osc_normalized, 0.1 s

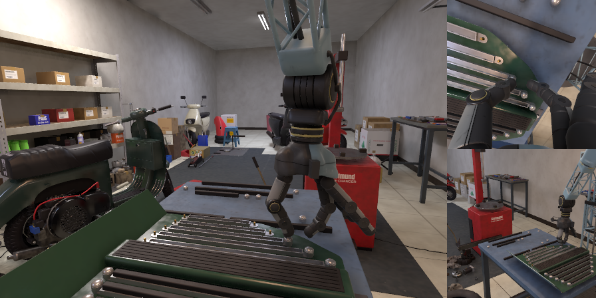R 444 -23 884, 4 1 -100, -99 -13 -4, 20, tips 0 -23 177, 30 123 159, 0 21 178, -30 124 157. Camera 524 501 1142, 14 -97 -18, -99 -13 -2

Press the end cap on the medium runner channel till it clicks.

[-0.015, -0.039, 0.026, 0.000, 0.000, 0.000, 0.68, 0.000, 0.000, 0.000, 0.000, 0.000, 0.000, 0.000, 0.000, 0.000, 0.000, 0.000, 0.000]
